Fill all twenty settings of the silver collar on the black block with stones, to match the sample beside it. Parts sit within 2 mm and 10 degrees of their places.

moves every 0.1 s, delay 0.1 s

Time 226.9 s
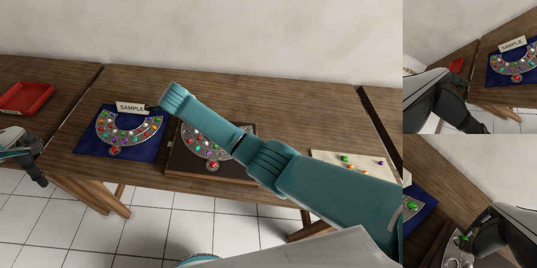C553 R487633366501600502526498596003t515533624i516559625m506543572e538588294 L407598303499600501553502415096t515512623i521394624m504394625e368555230 E488553

R500506500e503498503
R500505500i500498500e503498503
R500503500e503498503
R500503500e502498503
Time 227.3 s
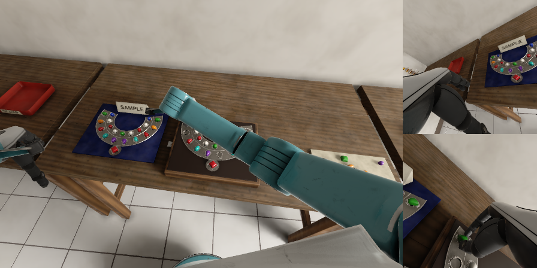C553 R487635365501600502526498596003t515533624i516559625m506543572e539588296 L407598303499600501553502415096t515512623i521394624m504394625e368555230 E488553

R500503500499500501500
hold
hold
R501501500i500499500
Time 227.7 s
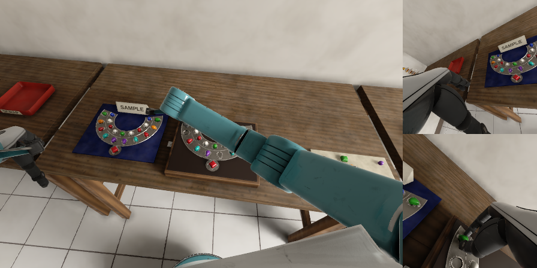C553 R487635365500600501526499596003t515533624i516559626m506543572e540587296 L407598303499600501553502415096t515512623i521394624m504394625e368555230 E488553

R501500500t500501500
Rt500499500i500501500
R500500500t500498500i500501500
R500497500t500498500i500502500
R500493500t500497500i499503500
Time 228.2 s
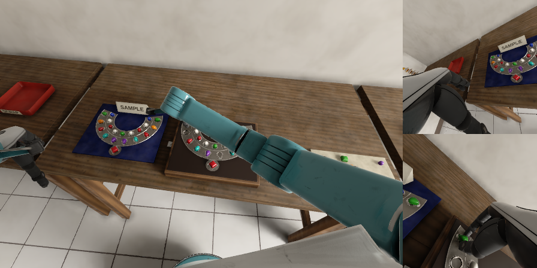C553 R487635365500600501526499596005t514531625i516560626m506543572e540587296 L407598303499600501553502415096t515512623i521394624m504394625e368555230 E488553

R499489500t500496500i499506500
R499489500t501498500i500505500m500500502
R499492500i500503500
hold
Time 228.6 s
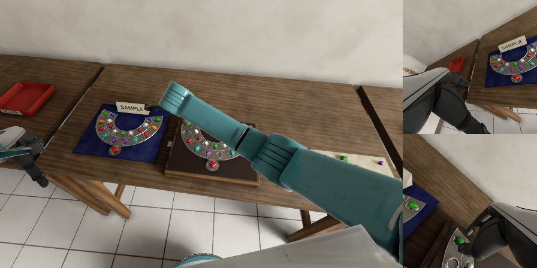C553 R487631365500600501526499596011t515529625i515565626m506543573e540587297 L407598303499600501553502415096t515512623i521394624m504394625e368555230 E488553

Rm500500501
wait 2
Rt500506500i500493500
R500501500500501499500
R500504500i501493500
R499506500t500505500i501493500
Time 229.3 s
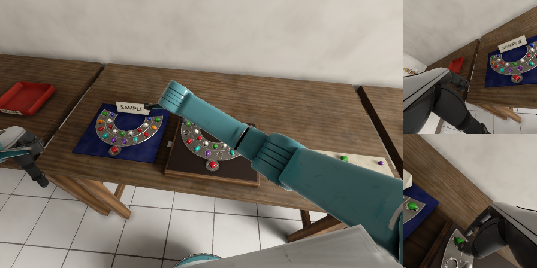C553 R487631365501600501527499596003t515533625i515560626m506543574e539586297 L407598303499600501553502415096t515512623i521394624m504394625e368555230 E488553

R499507500t500505500i501493500
R500505500t500505500i501493499
R500503501t500505500
R500501501t500505500
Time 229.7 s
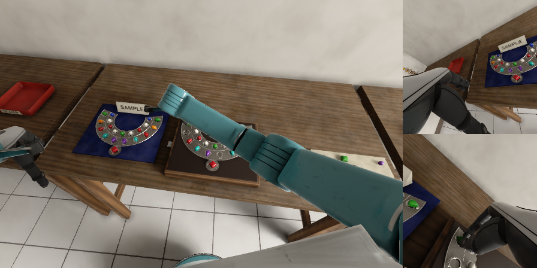C553 R487633365501600501527499596000t515538625i517553626m506543574e539587296 L407598303499600501553502415096t515512623i521394624m504394625e368555230 E488553

Rt500503499i500496499
R499501500m500500499
R499501498m500500498
R500501497
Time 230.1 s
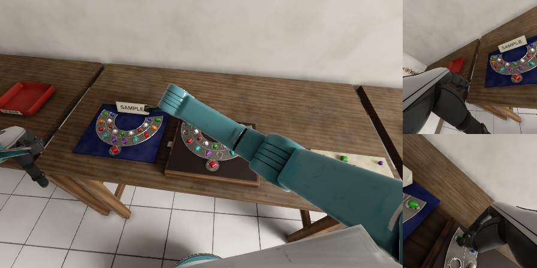C553 R487633366501600501527499596000t515539625i517552626m506543573e539587296 L407598303499600501553502415096t515512623i521394624m504394625e368555230 E488553

R502501499
R503501500
R501501500t500503499
R500502500
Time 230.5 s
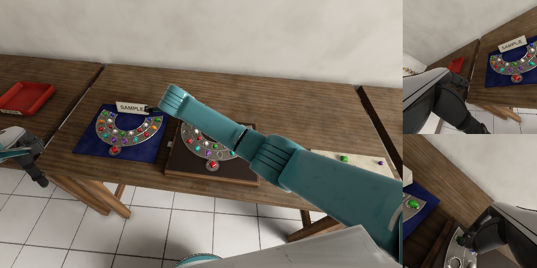C553 R487633365501600501527499596000t515539625i517551626m506543572e539587296 L407598303499600501553502415096t515512623i521394624m504394625e368555230 E488553

R499501501
hold
hold
R500497500
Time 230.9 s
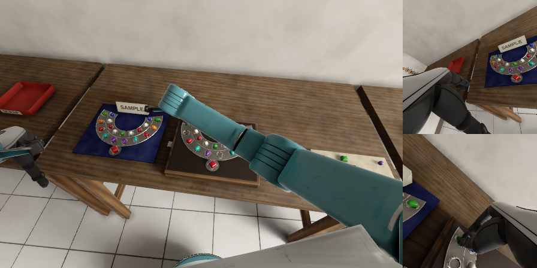C553 R487633366501600501527499596000t515539625i517551625m506543572e539587296 L407598303499600501553502415096t515512623i521394624m504394625e368555230 E488553

R500492499
R505486498
R512482496501499500500
R527481492500498500500
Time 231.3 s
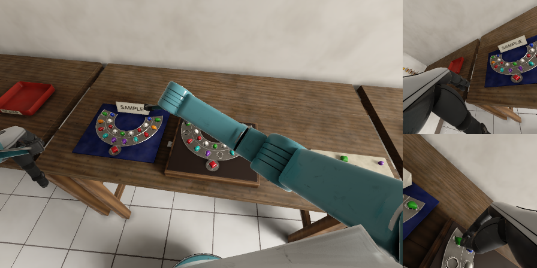C553 R489629365501600501527499596000t515539624i517551625m506543572e542588297 L407598303499600501553502415096t515512623i521394624m504394625e368555230 E488553

R540482488500498500500e543511498
R548485485500498500500e550511495
R550488483499497500500e551509492
R551491483499496500500
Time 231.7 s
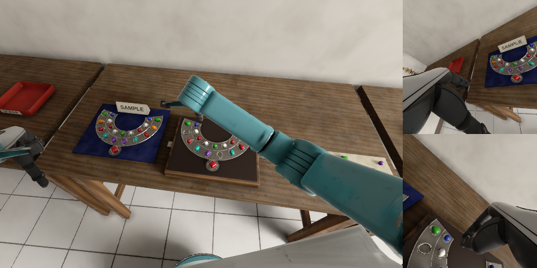C553 R505622359500600502524498597000t515539624i517551625m506543572e561592294 L407598303499600501553502415096t515512623i521394624m504394625e368555229 E488553

R551493484499496500500
R551495484499495499500
R551497484499495499500
R552500484500494500500
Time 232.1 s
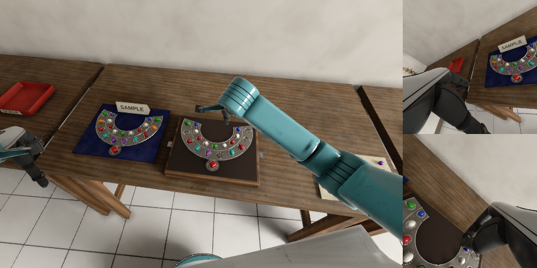C553 R526619353500600502517498599000t515539624i517551625m506543572e583593287 L407598303499600501553502415096t515512623i521394624m504394625e368555229 E488553

R552501484500494500500
R551503483499493500500e555481472
R551506483499493500500e555474470
R551508484500492500500
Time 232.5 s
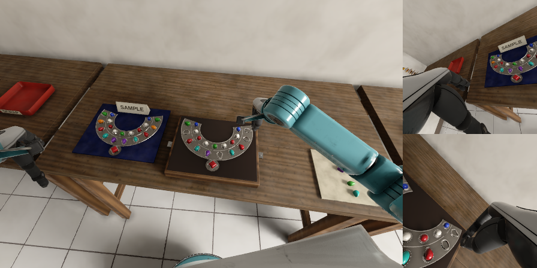C553 R548620346500600502508498600000t515539624i517551625m506543572e606586275 L407598303499600502553502415096t515512623i521394624m504394625e368555229 E488553

R550509484500492500500
R550511484500492500500
R548513485500492500500
R538511488500493500500
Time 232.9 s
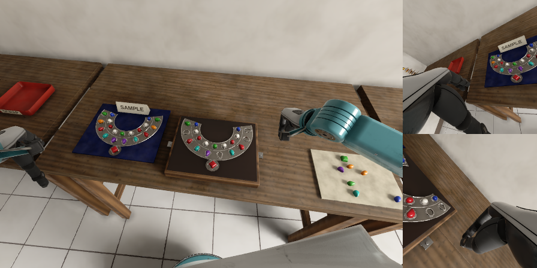C553 R569624339500600502496498600000t515539624i517551625m506543572e625568262 L407598303499600502553502415096t515512623i521394624m504394625e368555230 E488553

R526508492499494500500
R513504496
hold
hold
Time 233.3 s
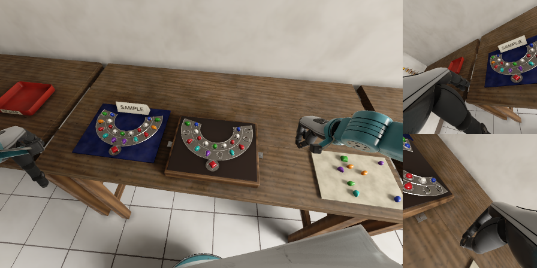C553 R578627336500600501489499599000t515539624i517551625m506543572e629558260 L407598303499600501553502415096t515512623i521394624m504394625e368555230 E488553

hold
Re499506497
Re496519489
Re492532483
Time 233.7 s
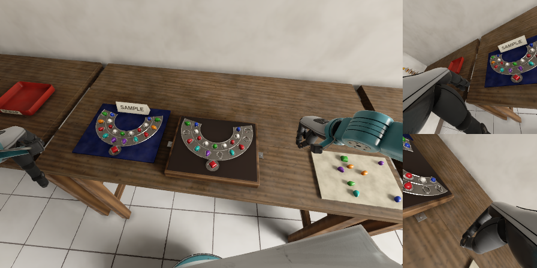C553 R578627336500600501489499599000t515539624i517551625m506543572e628561258 L407598303499600501553502415096t515512623i521394624m504394625e368555230 E488553

Re487539480
Re482542480
Re478543481
Re474542484
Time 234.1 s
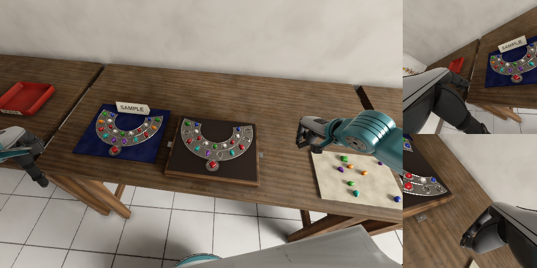C553 R578627336499600501489499599000t515539624i517551625m506543572e621578250 L407598303499600501553502415096t515512623i521394624m504394625e368555230 E488553

Re470541486
Re465539489
R500500500e462537491
Re459534494
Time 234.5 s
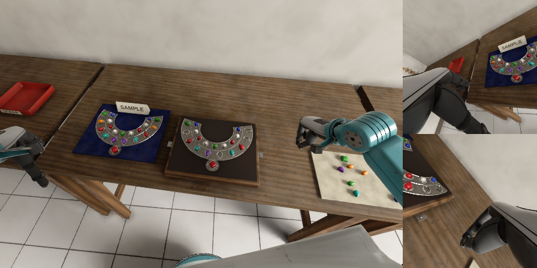C553 R578627336499600501489499599000t515539624i517551625m506543572e607594245 L407598303499600502553502415096t515512623i521394624m504394625e368555230 E488553

Re457531497
Re455528501
Re453525504
Re451521506
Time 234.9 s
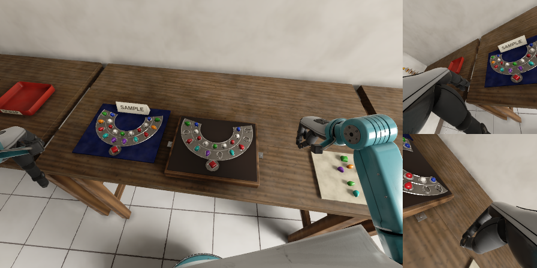C553 R578627336499600501489499599000t515539624i517551625m506543572e589606245 L407598303499600501553502415096t515512623i521394624m504394625e368555230 E488553

Re450516509
R500500500500500499500e450512512
Re459508512
hold
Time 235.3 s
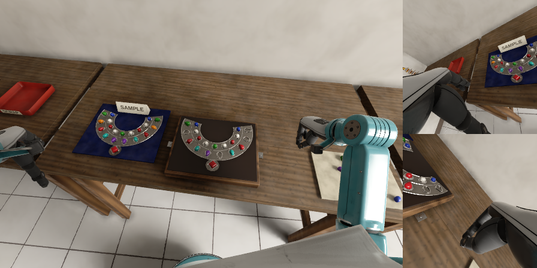C553 R578627336500600501489499599000t515539624i517551625m506543572e569611250 L407598303499600501553502415096t515512623i521394624m504394625e368555230 E488553

hold
R503500499
R512500496500499500500t500501500i500499500e513498495
R523500493500497500500t500496500i499506501m500500501e529495489
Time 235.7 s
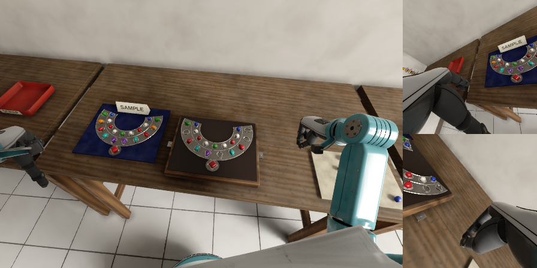C553 R580627335500600501488499599000t515539625i517551625m506543572e570611249 L407598303499600501553502415096t515512623i521394624m504394625e368555230 E488553

R538500488500496500500t500491500i498512501m500500502e547490482
R549501484500495500500t501491500i499511500e547487480
R555500482500494500500i499512500e538487484
R555499483500493500500
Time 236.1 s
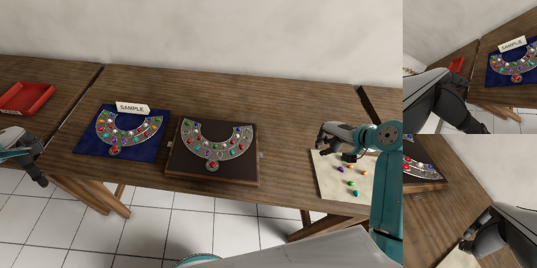C553 R598627329500600501481499598006t515530625i516560626m506543574e587607242 L407598303499600502553502415096t515512623i521394624m504394625e368555230 E488553

R554500483500493500500t500499500
R555501482500493500500
R555503482500494500500
R552506483500495500500
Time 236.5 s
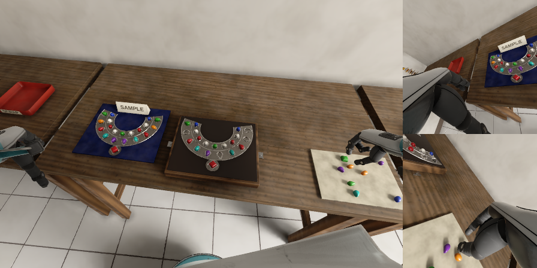C553 R621628322499600502472498596009t515529625i515564626m506543574e599600239 L407598303499600501553502415096t515512623i521394624m504394625e368555230 E488553

R538511488500496500500
R522515493500497499500
R509511497500498499500
hold
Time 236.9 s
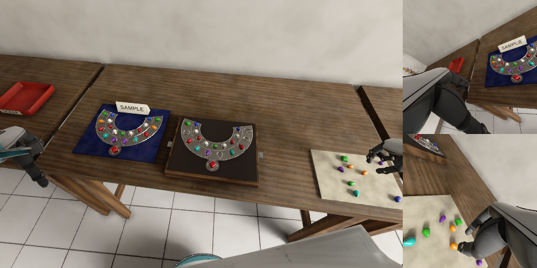C553 R633632318499600502467498594010t515529625i515564626m506543574e603597239 L407598303499600501553502415096t515512623i521394624m504394625e368555230 E488553

hold
R500500500
hold
R500505500
R500513501500499500500
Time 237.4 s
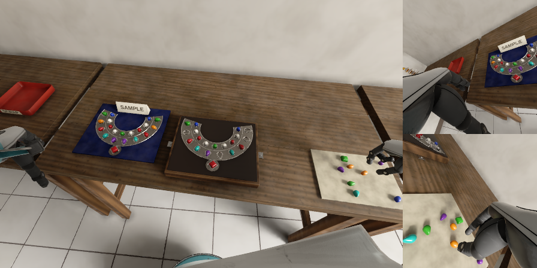C553 R633633318500600502467498594010t515529625i515564626m506543574e603597239 L407598303499600501553502415096t515512623i521394624m504394625e368555230 E488553

R500518501
R500518502500499500500
R500515501
R500511500
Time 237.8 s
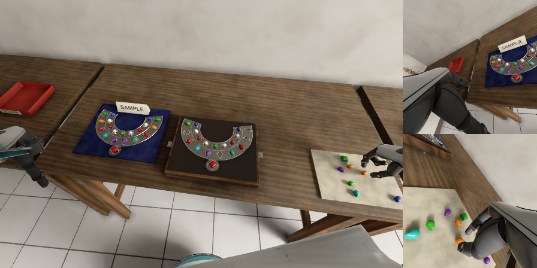C553 R633640318499600502465498594010t515529625i515564626m506543574e602598240 L407598303499600501553502415096t515512623i521394624m504394625e368555230 E488553

R500508500
R500506500
R500504500
hold
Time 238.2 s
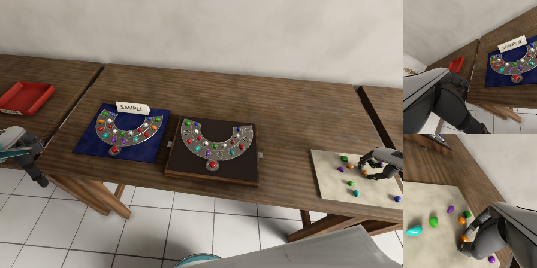C553 R633643318500600502465498594009t515529625i515564626m506543574e602599240 L407598303499600501553502415096t515512623i521394624m504394625e368555230 E488553

R500501500
Rt500499500
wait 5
R500500500t499505500i500493500
Rt500505500
Rt500506500i501493500
Rt500505500i501492500
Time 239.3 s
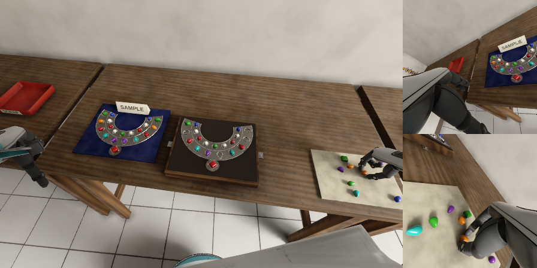C553 R633643318500600502465498594004t515533625i515559626m506543574e602599240 L407598303499600501553502415096t515512623i521394624m504394625e368555230 E488553

Rt500502500i501496499
Rt500501499m500500499
hold
R500502500m500500498
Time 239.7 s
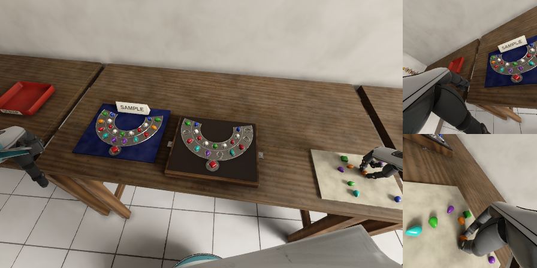C553 R633643318500600502465498594003t515533625i516558626m506543574e602599240 L407598303499600501553502415096t515512623i521394624m504394625e368555230 E488553

R500502500
hold
R500501500e498502503
R500500500
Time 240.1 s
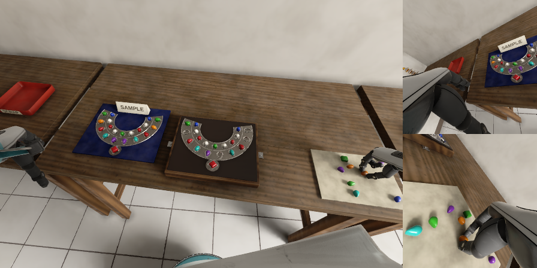C553 R633643319500600502465498594003t515532624i516557626m507543572e601599241 L407598303499600501553502415096t515512623i521394624m504394625e368555230 E488553

R500497500
R500494500
R500491500
R499487500
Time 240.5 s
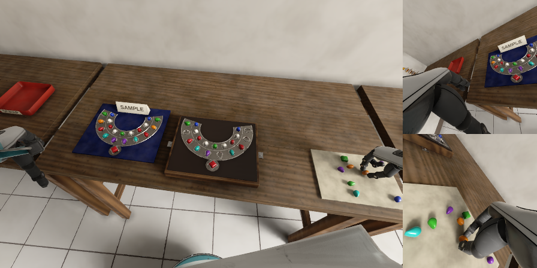C553 R633641318500600502465498594003t515532624i516557626m507543572e601599240 L407598303499600501553502415096t515512623i521394624m504394625e368555230 E488553

R497487501500501500500
R493490502500502500500
R482493504500503500500
R467494508500503500500
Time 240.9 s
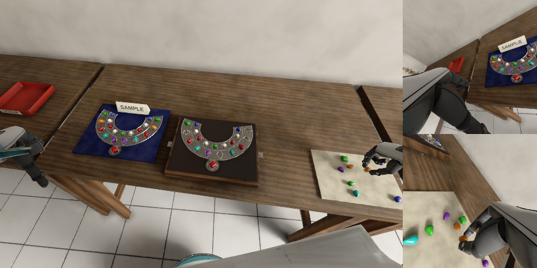C553 R629636319500600502468498595003t515532624i516557626m507543572e600600239 L407598303499600501553502415096t515512623i521394624m504394625e368555230 E488553

R455493511
R449491513500502501500
R446490514500503501500e477512504
R445489514e475512507
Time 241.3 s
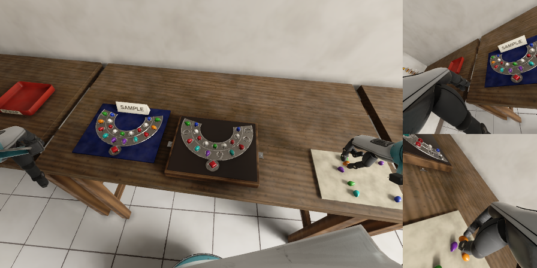C553 R609633324500600501471499596003t515532624i516557626m507543572e592604239 L407598303499600501553502415096t515512623i521394624m504394625e368555230 E488553

R445489514500502500500
R446490514500502500500
R446491514500502501500
R446492514500502501500
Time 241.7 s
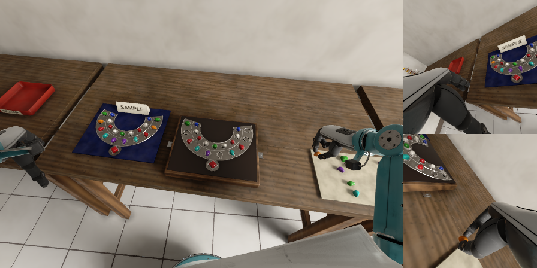C553 R586629330500600501474499597003t515532624i516557626m507543572e582608243 L407598303499600501553502415096t515512623i521394624m504394625e368555230 E488553

R445494514500503500500e484505512
R445497513e486504512
R446500513501502501500e490502513
R445500514501502501500e492500516
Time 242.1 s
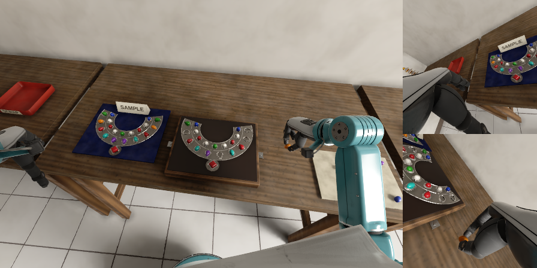C553 R563627336500600501478499598003t515532624i516557626m507543572e576610248 L407598303499600501553502415096t515512623i521394624m504394625e368555230 E488553

R445500514500502501500e492499520
R446500514500502500500e491498524
R446500513500503500500e489498526
R446500513e486497528
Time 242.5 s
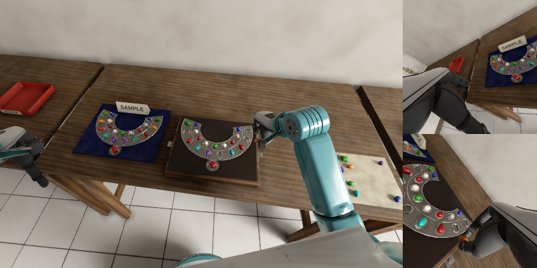C553 R540627342500600501482499598003t515532624i516557626m507543572e572610258 L407598303499600501553502415096t515512623i521394624m504394625e368555230 E488553

R445500514500502501500e485494531
R445500514500502501500e487491534
R445500513500502501500e487488537
R446500513500502501500e484485538
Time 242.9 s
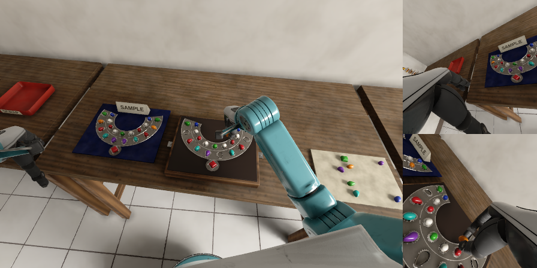C553 R517627348500600501485499599003t515532624i516557626m507543572e566606273 L407598303499600501553502415096t515512623i521394624m504394625e368555230 E488553

R446500513501503501500e480482538
R445500513e476479537
R451502512500502501500e475478533
R460504511500502501500e474483522
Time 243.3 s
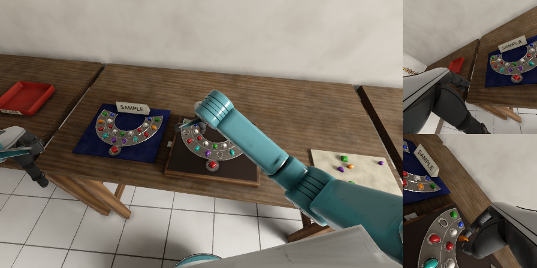C553 R495628353500600501488499599003t515532624i516557626m507543572e557598288 L407598303499600501553502415096t515512623i521394624m504394625e368555230 E488553

R472506508500502501500e477491510
R483508504
R491507501
hold
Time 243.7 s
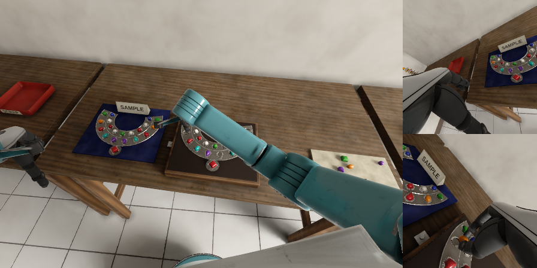C553 R486630356500600501490499600003t515532624i516557626m507543572e549595290 L407598303499600501553502415096t515512623i521394624m504394625e368555230 E488553

hold
R501500500500501500500
hold
hold
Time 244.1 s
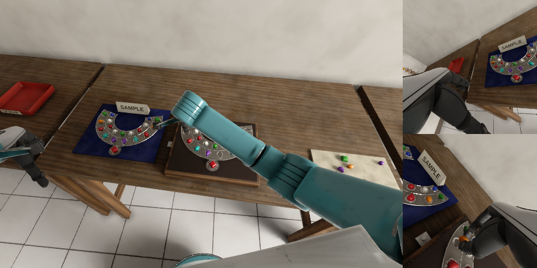C553 R486631355499600501491499600003t515532624i516557626m507543572e549595290 L407598303499600501553502415096t515512623i521394624m504394625e368555230 E488553

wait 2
R500504500500499499500
R500508501
R500509501500499500500
R500507500
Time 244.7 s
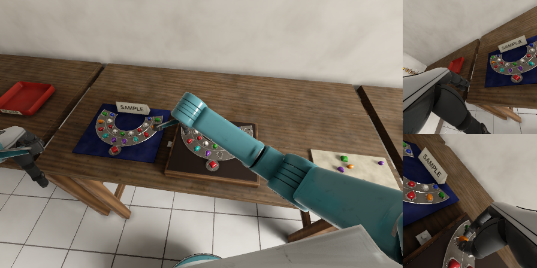C553 R486633356500600501490499599003t515532624i516557626m507543572e549596290 L407598303499600501553502415096t515512623i521394624m504394625e368555230 E488553

R500506500
R500505500
R500504500
R500503500
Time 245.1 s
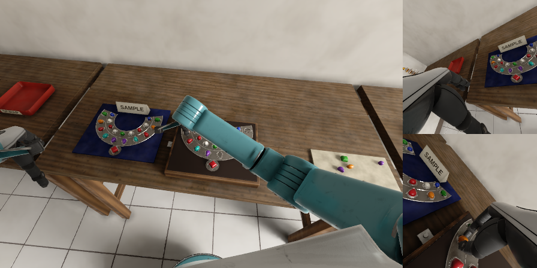C553 R486635356500600501490499599003t515532624i516557626m507543572e549596289 L407598303499600501553502415096t515512623i521394624m504394625e368555230 E488553

hold
hold
Rt501502500
R500500500t500501500i500499500
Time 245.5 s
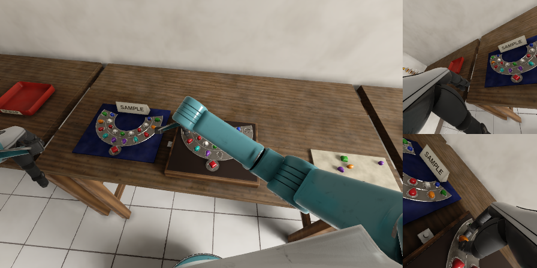C553 R486635356500600501490499599003t515532624i516557626m507543572e549596289 L407598303499600501553502415096t515512623i521394624m504394625e368555230 E488553

Rt500499500i500501500
R500499500t500498500i500502500
R500496500t500498500i500502500
R501492500500499500500t500497500i500503500
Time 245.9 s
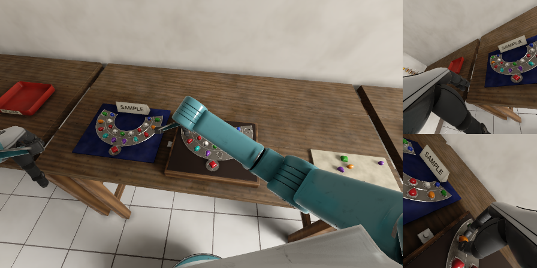C553 R486635356500600501490499599005t515531625i516559626m507543572e549596289 L407598303499600501553502415096t515512623i521394624m504394625e368555230 E488553

R503487500500495500500t500496500i499507500m500500501
R509483501500491500500t500498500i499506500
R522479502500487500500m500500502
R536478503500483500500t500501500
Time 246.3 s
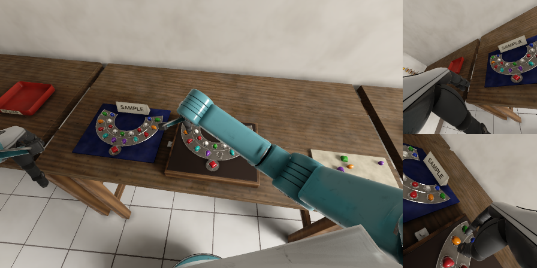C553 R491628356500600502478498598011t515528625i515565626m507543573e556595291 L407598303499600501553502415096t515512623i521394624m504394625e368555230 E488553

R545482502500481500500
R548486501500481500500e555490501
R549489500499481500500
R549491499499481500500
